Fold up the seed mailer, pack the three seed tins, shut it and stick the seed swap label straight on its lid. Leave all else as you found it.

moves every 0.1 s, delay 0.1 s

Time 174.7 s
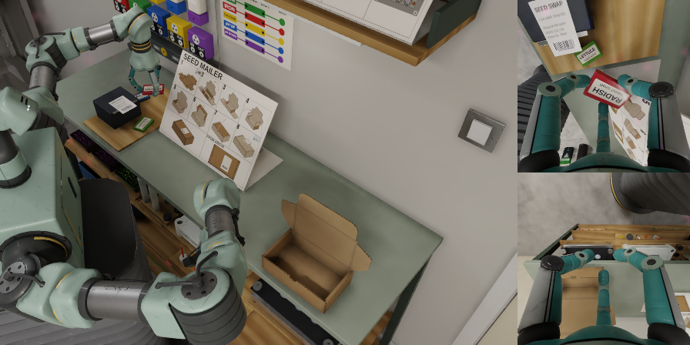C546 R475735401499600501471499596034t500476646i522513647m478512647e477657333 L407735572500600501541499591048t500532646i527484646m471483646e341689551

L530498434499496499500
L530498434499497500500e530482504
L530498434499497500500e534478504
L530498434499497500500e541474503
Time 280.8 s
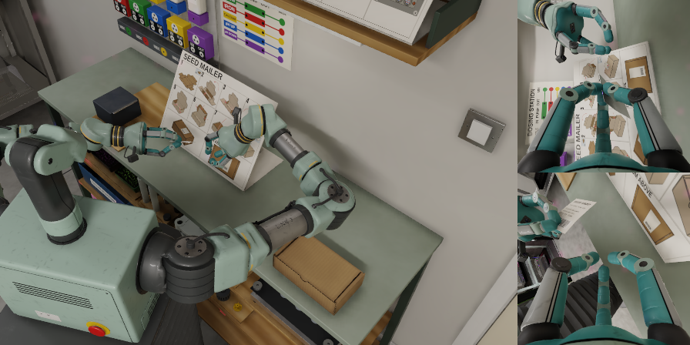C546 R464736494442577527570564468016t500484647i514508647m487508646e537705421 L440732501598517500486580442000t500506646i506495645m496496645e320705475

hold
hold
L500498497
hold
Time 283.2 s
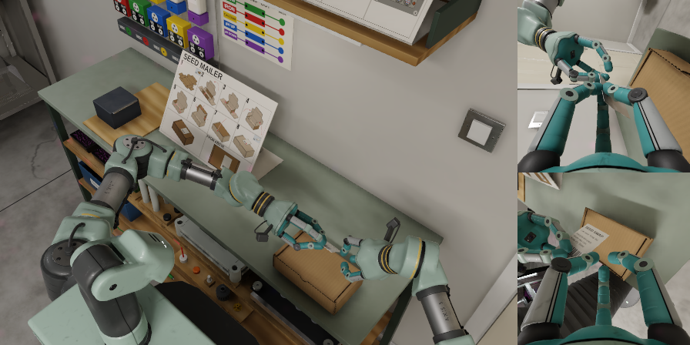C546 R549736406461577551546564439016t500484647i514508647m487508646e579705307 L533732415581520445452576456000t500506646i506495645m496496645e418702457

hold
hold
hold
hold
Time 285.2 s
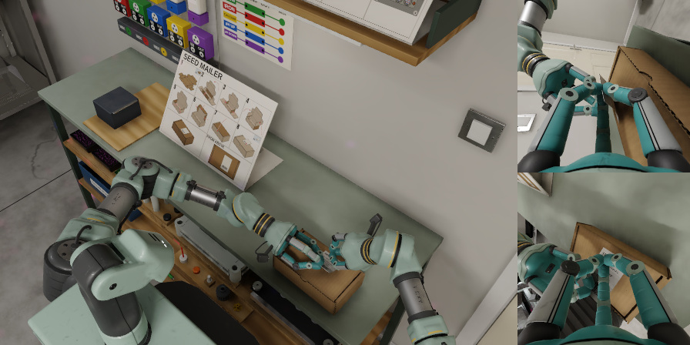C546 R545752422462577552545564438000t500493647i506504647m493504647e573714321 L533752413581521445451576457000t500506646i506495645m496496645e419717453

hold
Rt500504498i494497497
hold
R499501499
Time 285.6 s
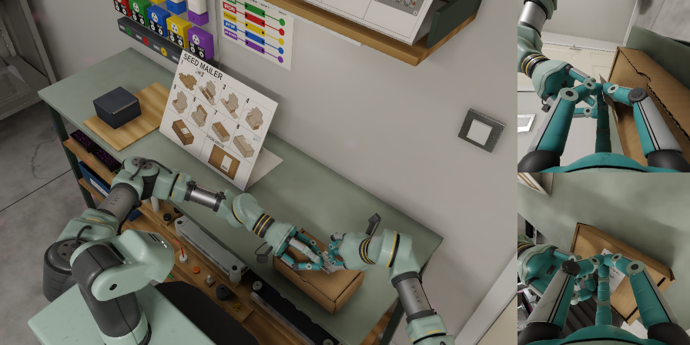C546 R545752422462577552545564438000t500493647i506504647m493504647e573714322 L533752413581521445451576457000t500506646i506495645m496496645e419717453

R498505498
R497509497
R496512496
R496513496
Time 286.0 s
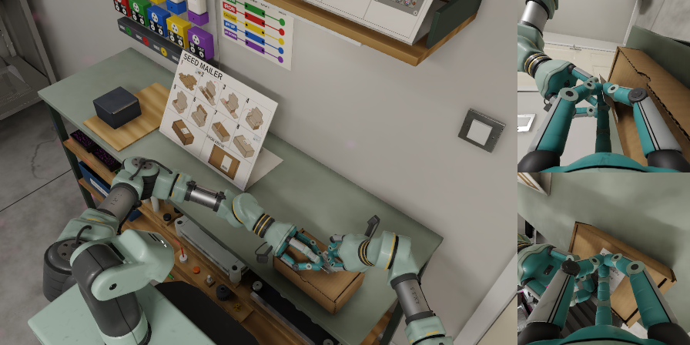C546 R544754422462577552545564438000t500493647i506504647m493504647e573715322 L533752413581521445451576457000t500506646i506495645m496496645e419717453

R497515497
R498512498
R499509498
Rm505498497 Lt500476484i474517478m526516477
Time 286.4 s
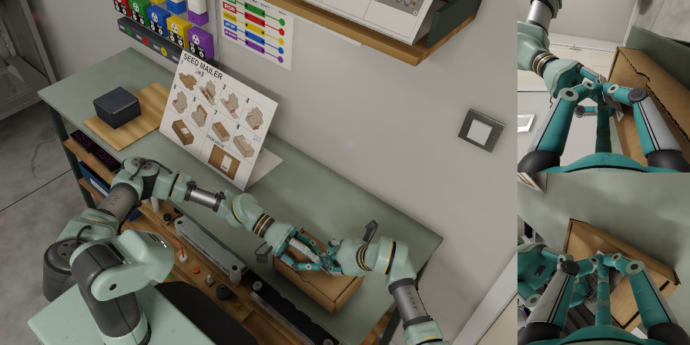C546 R544757421462576552545565438000t500492647i506502647m494503647e572717321 L533752413581521445451576457000t500506646i506495645m496496645e419717453

Rt500505497i495499497 Lt500473481i472518474m529518473
Rt500505497 Lt500471478i469520469m531519468
Rt500505497i495500498
hold
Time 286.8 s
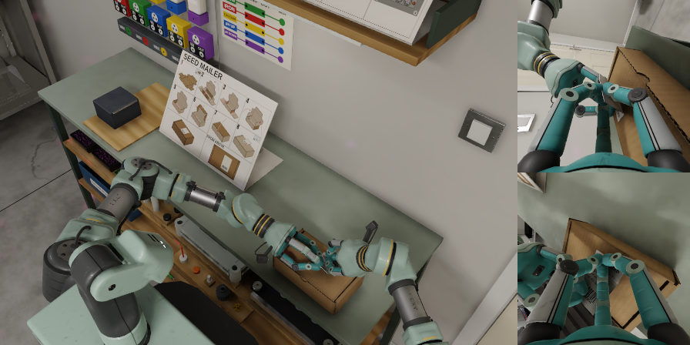C546 R544758421462576552545565438000t500491647i506501646m494501646e572718320 L533752413581521445451576457000t500506646i505495644m495497645e419717453

Li470520470
Ri495501498 Lt500477485i476516479m525515478
Rt500505497 Lt500492496i491506494m510506494
Rm504500498 Lt500501500i501500500m499500500
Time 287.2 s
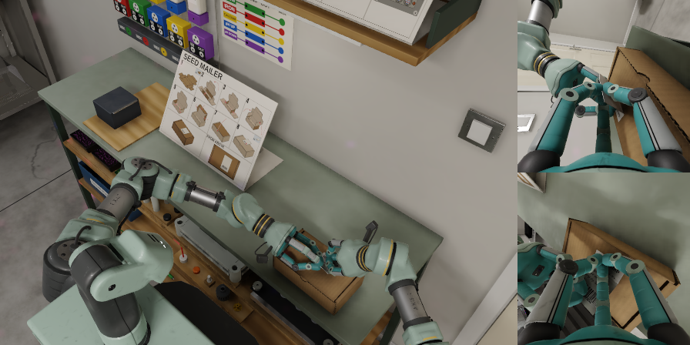C546 R544758421462576552545565438000t500491647i506501646m494501646e572718321 L533752413581521445451576457000t500507646i505495645m495497645e419717453

Rt500504498m504501498 Lt500502500i502499500m499499500
Lt500503500i502499500m498498500
Rt500504498 Lt500503499i503498499m497498499
Ri496502499 Lt500514500i511495501m489494501
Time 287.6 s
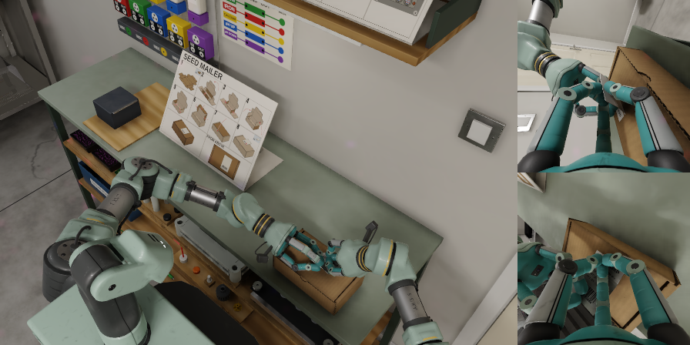C546 R544758421462576552545565438000t500491647i506501646m493501646e572718320 L533752413581521445451576457004t500510646i508493645m492495645e419717453

Lt500521499i515493501m485492501
Lt500520499i512495502
Lt500514499i507497501
Lt500509500
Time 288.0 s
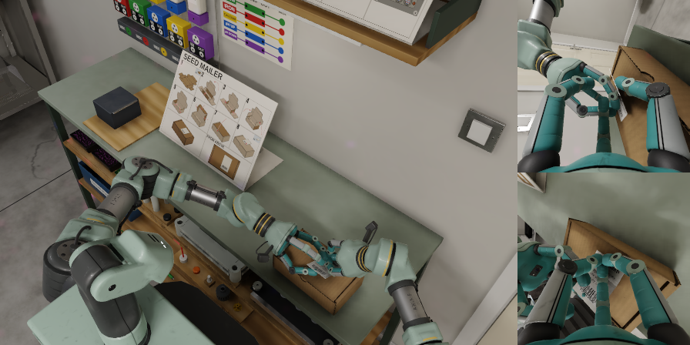C546 R544758421462576552545565438000t500491647i506501646m493501646e572718320 L534751413581521445451576457035t500529646i521487646m479488646e419716453

Rt500504498 Lt500506500
Lt500504500i501500500m499499500
Lt500503500
Rt500503498 Lt500501501
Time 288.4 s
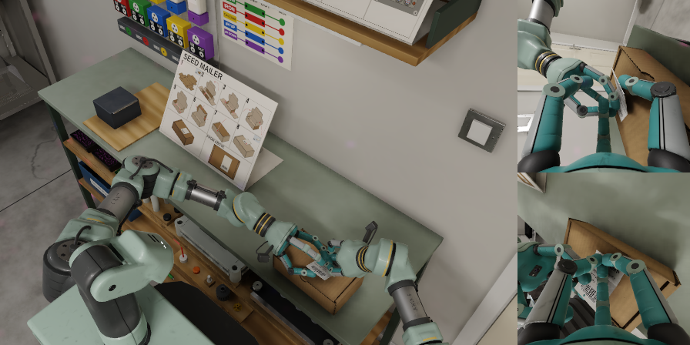C546 R544758421462576553545565438000t500490647i506501646m493501646e572718320 L534751413581521445451576457041t500532645i523487646m477487646e420716454

Ri497503499 Lt500500501
Lt500499501
Rm504501499 Lt500499501
Lt500499501
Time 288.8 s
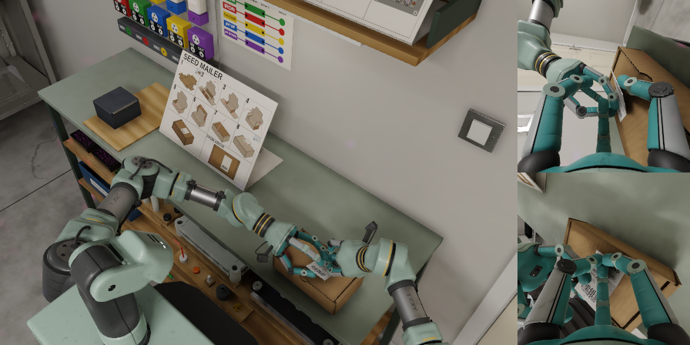C546 R544758421462576552545565438000t500490646i507501645m494501645e572718320 L533751413581521445451576457039t500530646i523487646m477486646e419716453

Lt500499501
Lt500499501
Lt500499501
Lt500499500
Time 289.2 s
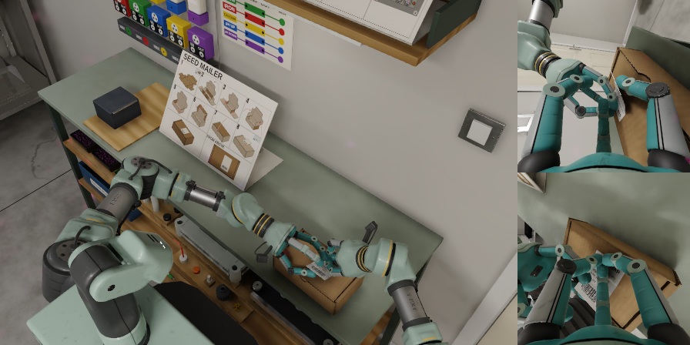C546 R544758421462576552545565438000t500490646i507501645m494501645e572718320 L533752413581521445451575457038t500528647i523487646m477486646e419716453

L499498499t500499500
L499498498t500499500
L497497496t500499500
L496497495t500499500
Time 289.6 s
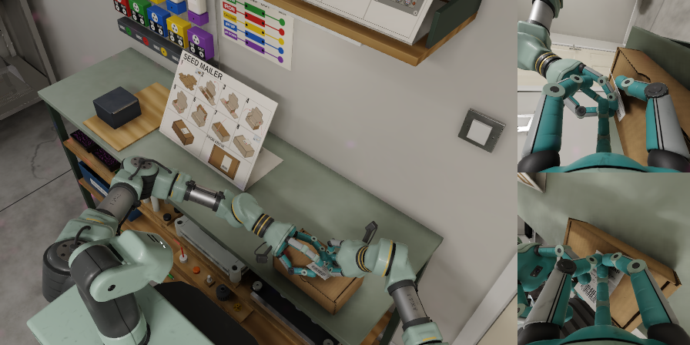C546 R544758421462576552545565438000t500490646i507501645m494501645e572718320 L533751413581521445451576457037t500527647i523487646m477486646e419716453

L493497493
L491497490
L488497487
Rm504502499 L487497485
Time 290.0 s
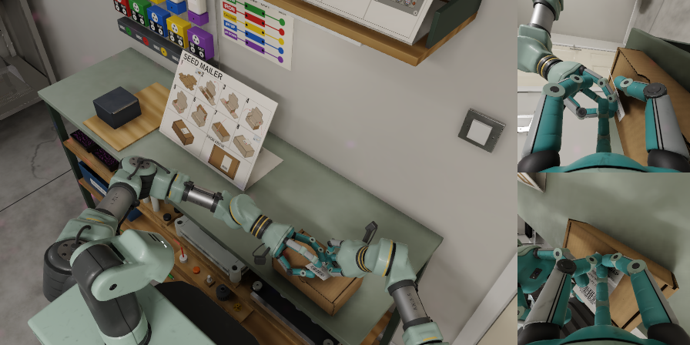C546 R544758421462576552545565438000t500490646i506502645m493501646e572718320 L531751411581521445451576457037t500526647i523487646m477486646e417717454

L485496484
L485494485
L489495489
hold
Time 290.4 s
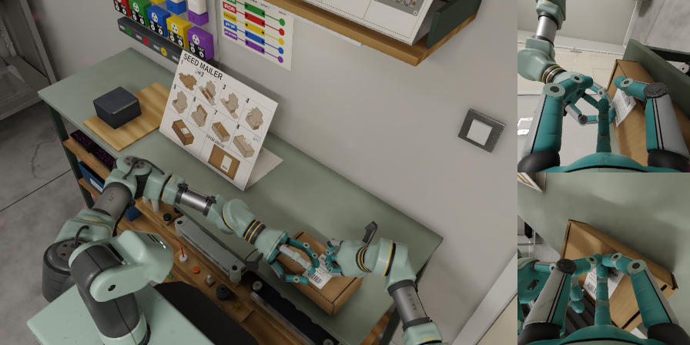C546 R544758421462576552545565438000t500490646i506502645m493501645e572718320 L527750406581521445451576457037t500526647i523487646m477486646e414716454

L498498497
hold
Rt500503498
hold
R499499499 L495491502t500508499i507496500m493496500
R499491499 L488477507t500517499i514492500m486492500
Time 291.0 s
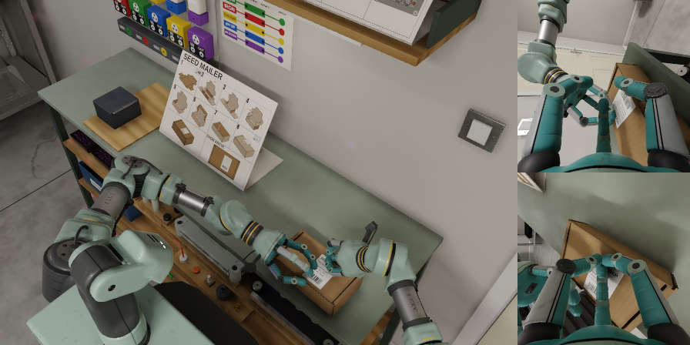C546 R544758421462576552545565438000t500490646i506502645m493501645e572718320 L526750405581521445451576457038t500527647i523487646m477486646e413716454

R496488494 L478465513t500523499i520488500m480489500
R489489485500501500500i497502499 L468461517t500525500i523487500m477487500
R486497480 L461464519t500526500i524486500m476486500
R488508484t500498501i501502501m501501501 L457467520
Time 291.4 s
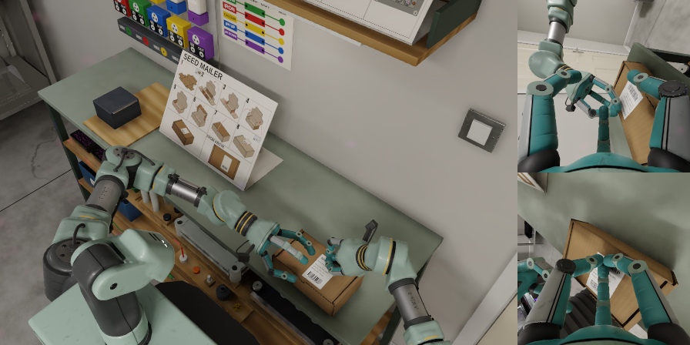C546 R542756419462577552544564438000t500491645i506504646m493503646e573717318 L519740410581521445451576457091t500555647i546473647m454473647e403706457

R494513491i501502501 L456470520t500509500
R498510497500500500500 L456471521
R500502499t500500501i500502501m501501500 L456471522
R499494500t500501500 L456471522
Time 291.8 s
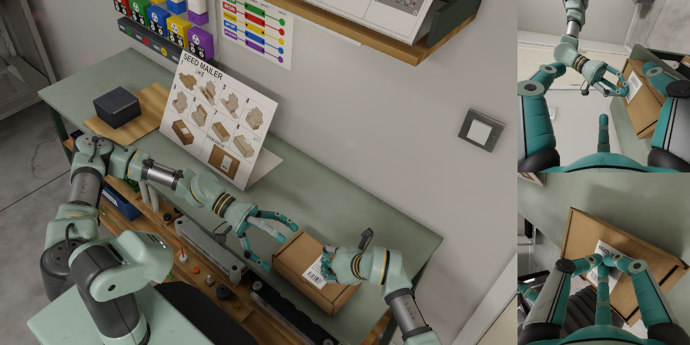C546 R540758416462576553544565438001t500489646i507503646m493502647e573718316 L507732416581521445451576457119t500568647i559466647m441466647e392699456

R496490497t500497500i501505501 L463476518
R490490490t500508494i489498492m514495491 L476484510
R488497487t500520487i476488479m527486477 L489492503
R491508489t500527480i468483467m533482465
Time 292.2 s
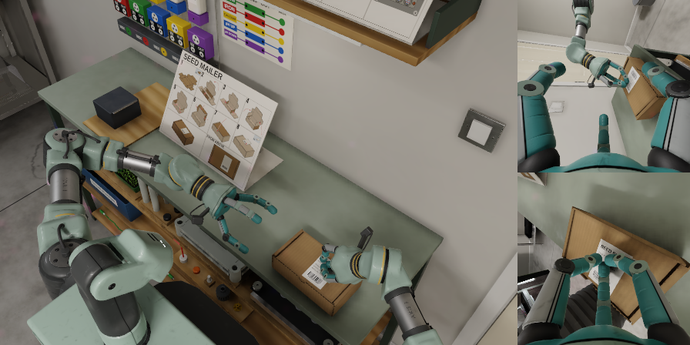C546 R539756415462577552544564437000t500491644i506505645m495503646e574718315 L494724422581521445451576457120t500568647i559466647m441466647e378693453

R496513494t500519487i475488477m527486474
Rt500512492i483492486m520489483
R499500499t500505496i490496493m513493490
R499491499t500499500i499500499m505498497
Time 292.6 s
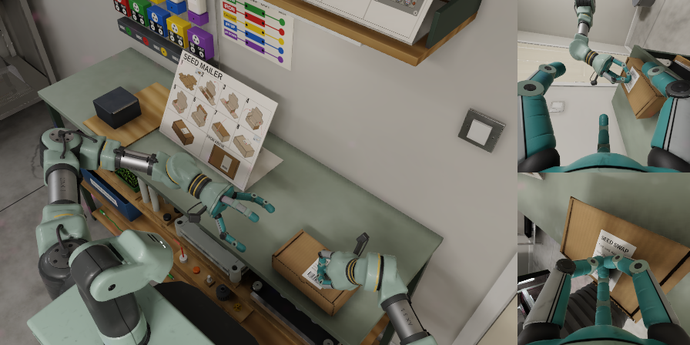C546 R537759413462576553544565438000t500493643i505503643m495502644e574719313 L494724422581521445451576457120t500568647i559466647m441466647e378693453

R496488496t500496501i504503502m499501500
R491488490
R488497487t500498501
R490508489t500510495i487493491m514492490
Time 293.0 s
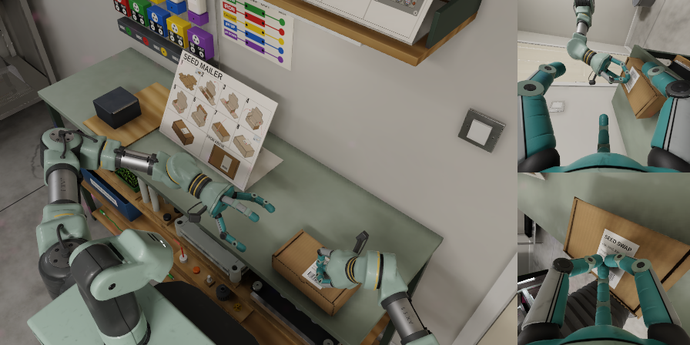C546 R536756412462577552544564437003t500489644i509506644m494503645e574718312 L494724422581521445451576457120t500568647i559466647m441466647e378693453

R495513494t500521487i473485478m527485477
R498511497t500525482i470483471m531483469
R500501499t500518488i477487480m525486478
R500490499t500512492i484491488m519490485
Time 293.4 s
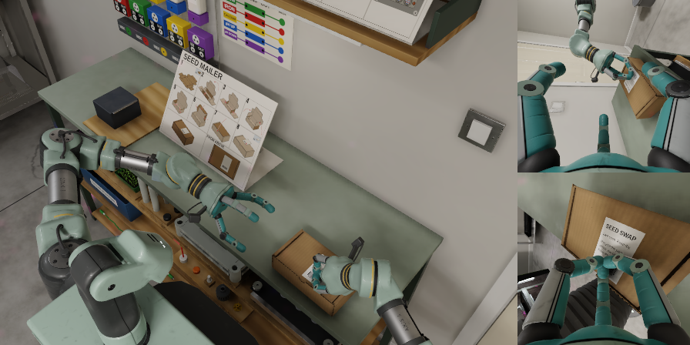C546 R534759410462576552544565438000t500493642i505503641m495501643e574720311 L494724422581521445451576457120t500568647i559466647m441466647e378693453

R497486496t500506496i492496494m512495492
R492487491t500499500i499500500m504499498
R489497488t500496501i504502502m499502501
R491508490t500496501
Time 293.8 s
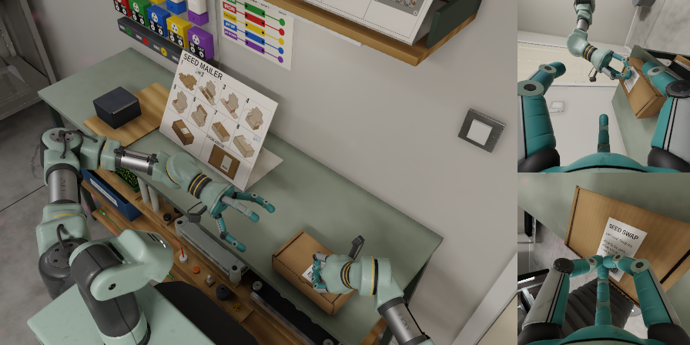C546 R533756409462577552544564438000t500491643i506503642m495502644e574719311 L494724422581521445451576457120t500568647i559466647m441466647e378693453

R495513494t500498501
Rt500510495i487493492m514493491
R500505499t500522487i474485479m526485478
Rt500525483i470484472m530483470
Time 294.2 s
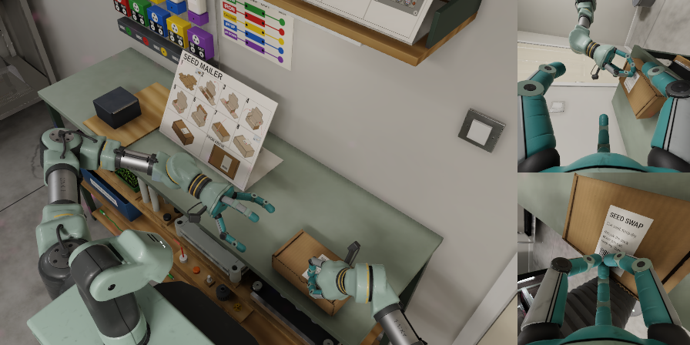C546 R531759407462576552544564438000t500490643i508503643m495502643e574720309 L494724422581521445451576457120t500568647i559466647m441466647e378693453

Rt500519488i477488480m524487478
Rt500512492i484492488m518491486
Rt500506496i491496494m511495493
Rt500500499i499501500m503500499
Rt500496501i504503502m498503502
Rt500497501i503503502m498503502
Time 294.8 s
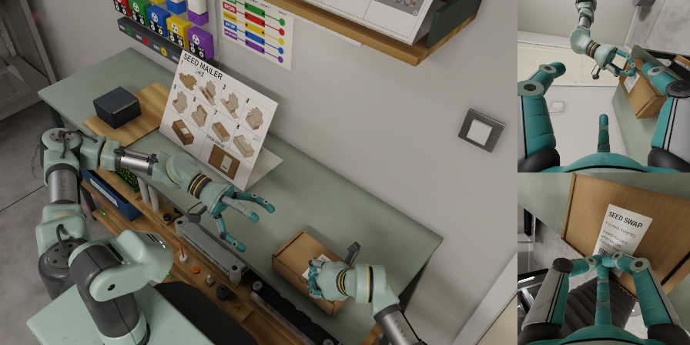C546 R531759407462576552544565438000t500489643i508501642m495501643e574721309 L494724422581521445451576457120t500568647i559466647m441466647e378693453

R499495499
R499487499t500504498i496500498m504499498
R500473496t500495502i506505503m494505503
R502460491t500468506i531519507m468520507
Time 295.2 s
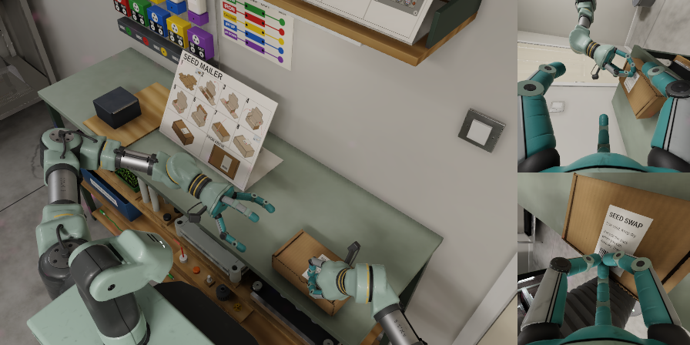C546 R531758407462576552544564438001t500488643i509502643m495502644e575719310 L494724422581521445451576457120t500568647i559466647m441466647e378693453

R505458479t500452505i548529506m452529506
R508464466t500455500i547528500m451529499
R511471456t500471497i529517496m469518496
R512476451i512508496
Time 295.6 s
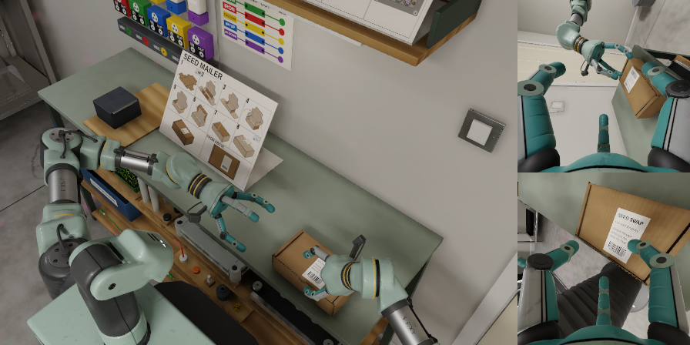C546 R533746400463577552544564438107t500439648i555530649m447531650e578712302 L494724422581521445451576457120t500568647i559466647m441466647e378693453

R513476450500500500500t500495499i503502498m496502498
R513477450i499501499
R513477450t500501500i499500500
R512477451i499500500
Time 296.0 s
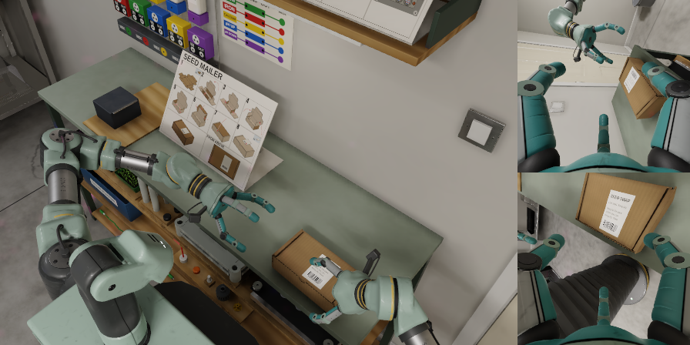C546 R537738385463577553544564438123t500431647i561535646m440535647e579707286 L494724422581521445451576457120t500568647i559466647m441466647e378693453

R509482462m501499500
R505489477i499500500
hold
hold
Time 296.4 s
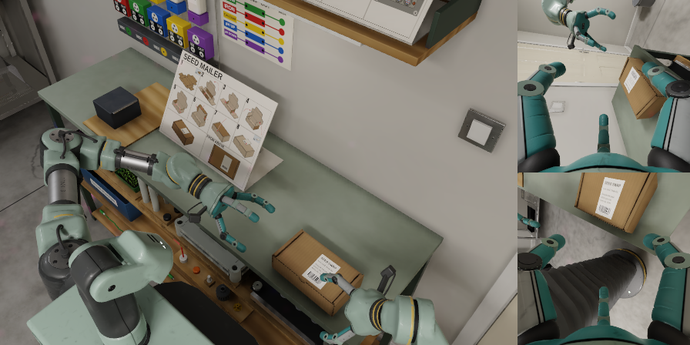C546 R540733373463577553544564438122t500432647i560535646m440534647e578703276 L494724422581521445451576457120t500568647i559466647m441466647e378693453

Ri499499500
hold
hold
hold
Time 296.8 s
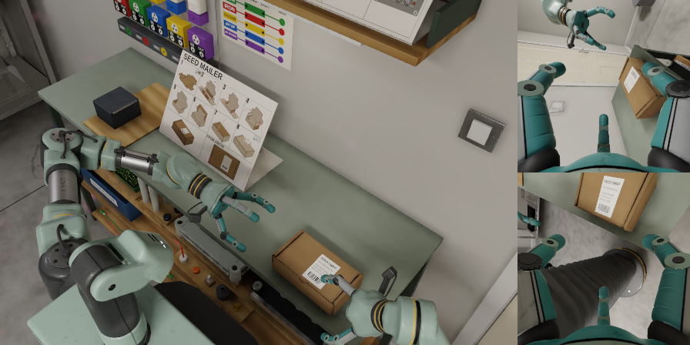C546 R540733373463577552544564437121t500432647i559534646m440534647e578703276 L494724422581521445451576457120t500568647i559466647m441466647e378693453

hold
hold
hold
hold
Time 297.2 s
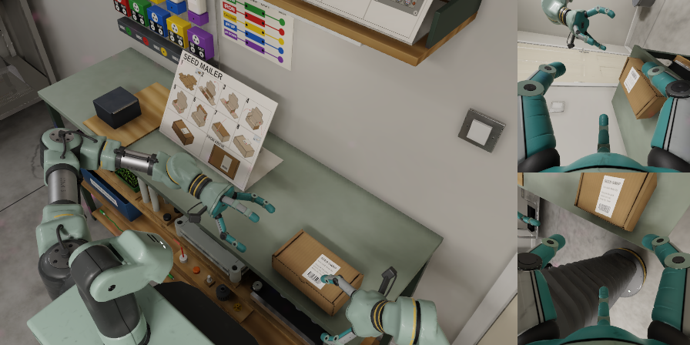C546 R540733373463577552544564437121t500432647i559534646m440534647e578703276 L494724422581521445451576457120t500568647i559466647m441466647e378693453

hold
hold
hold
hold
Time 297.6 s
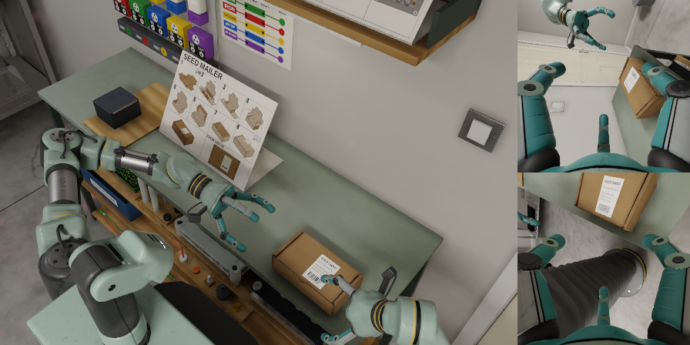C546 R540733373463577552544564437121t500432647i559534646m440534647e578703276 L494724422581521445451576457120t500568647i559466647m441466647e378693453

done
